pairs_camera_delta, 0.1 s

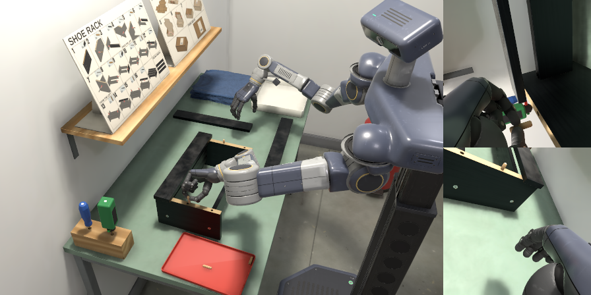R 110 -154 1737, -1 79 61, -81 35 -46, 80, tips 15 -1 124, 21 95 125, 4 95 125, -13 94 121, -28 96 107. L -115 173 1281, -56 80 -21, 77 40 -49, 0, tips 18 -36 106, 19 -54 108, 6 -44 68, -10 -41 60, -21 -40 54. Base. Camera 1093, 0 -79 -62

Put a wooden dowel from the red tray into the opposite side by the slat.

R: position x=+0 y=+1 z=+0 grip=+1 thumb thumb_x=+0 thumb_y=+0 thumb_z=+0 index index_x=+0 index_y=+1 index_z=+0 little little_x=+0 little_y=+0 little_z=+0 | L: position x=-4 y=-2 z=+5 rotation rx=-3.6 ry=-1.4 rz=+2.6 grip=+1 thumb thumb_x=+0 thumb_y=-3 thumb_z=-2 index index_x=+0 index_y=+2 index_z=-1 middle middle_x=+0 middle_y=+0 middle_z=+0 ring ring_x=+0 ring_y=+0 ring_z=+0 little little_x=+1 little_y=+1 little_z=+1 | base forward=+0 left=+0 turn_left=+0.0
